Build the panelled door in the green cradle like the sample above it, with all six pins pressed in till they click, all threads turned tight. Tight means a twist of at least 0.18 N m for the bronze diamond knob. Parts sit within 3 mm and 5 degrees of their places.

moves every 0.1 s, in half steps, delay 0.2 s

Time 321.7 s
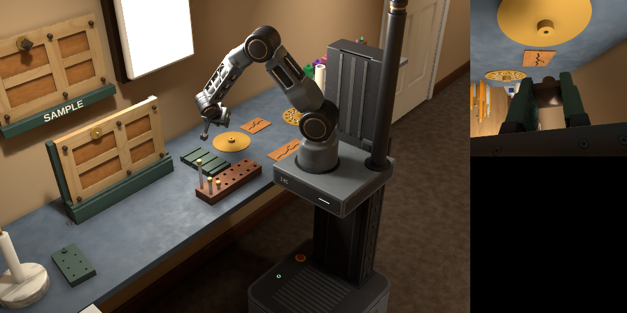C534 R475755686526573563405506532027e515654635

R469486462511480485500
R480490474508486490500
R491494488
hold
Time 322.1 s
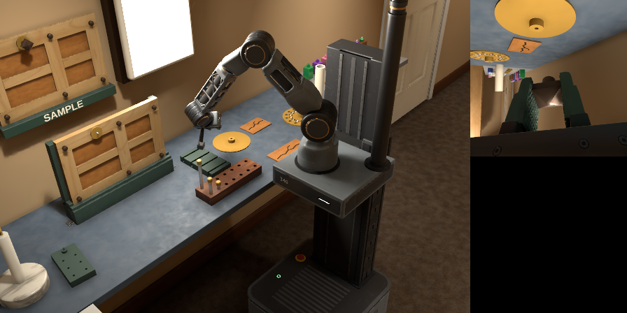C534 R469752678523565572403515518027e512656629

hold
hold
R498500498500498498500
R492496492503494495500
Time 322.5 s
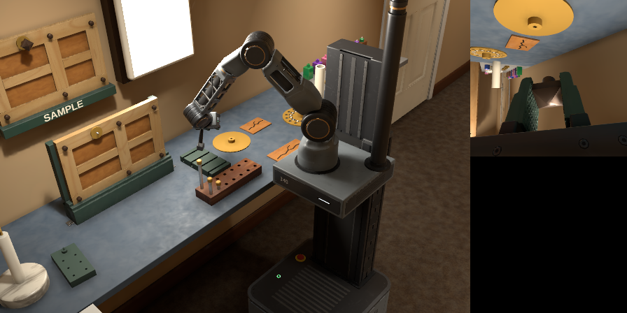C534 R468752677523565572403516517027e512656629

R486492481507490492500
R474486467510484488500
R462482457512478481500
R456480450516474478500
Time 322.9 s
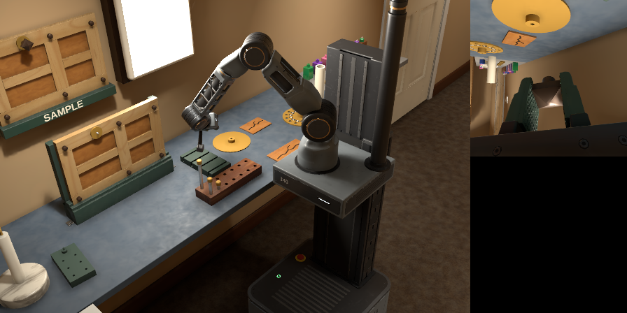C534 R465750673521561577403521511027e510656626

R456478448516472478500
R456476448516472480500
R456476448516472480500
R454476447518472480500
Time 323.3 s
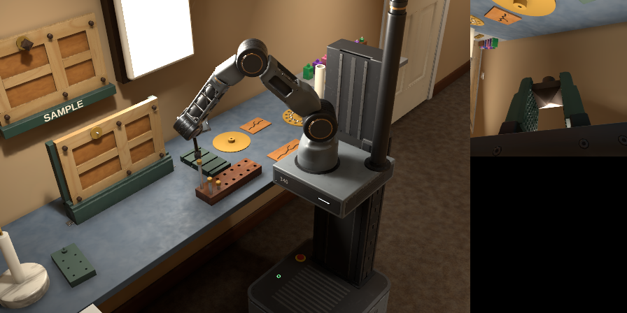C534 R456745663514549586407536495027e507659619

R452476447518472480500
R452476447518472480500
R452474447518470480500
R451472445516470480500
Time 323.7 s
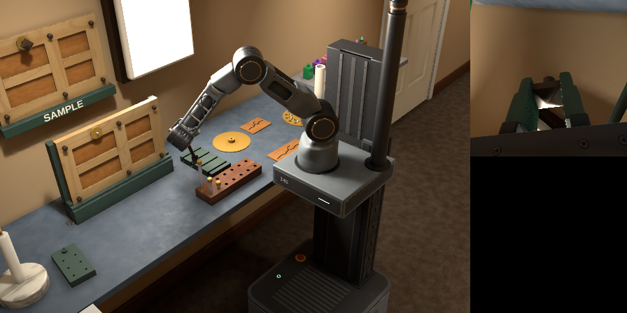C534 R447741653503537593415549483027e505661613

R451472445517472482500
R447472444519472484500
R446470442519470484500
R444468439519470484500
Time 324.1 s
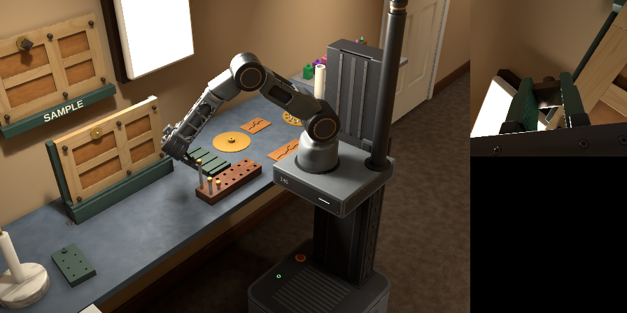C534 R434734639485524596429565473027e503665605

R444468439519470484500
R441468437519468484500
R441466435519468486500
R436462432518468488500
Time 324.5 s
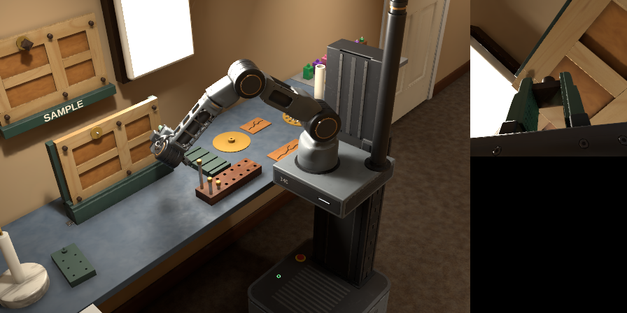C534 R424729628469515594443576469027e502667601

R432464431518468488500
R425460428518468490500
R423462429518468490500
R416464434517468492500
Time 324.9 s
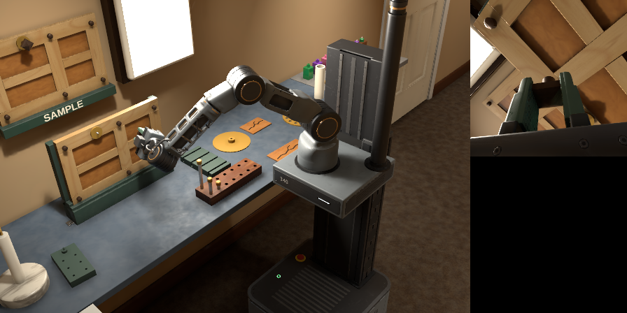C534 R408720611447506584460586468027e501671595

R414472445515470495500
R428486471511478495500
R450502497505486497500
R475506507502492500500
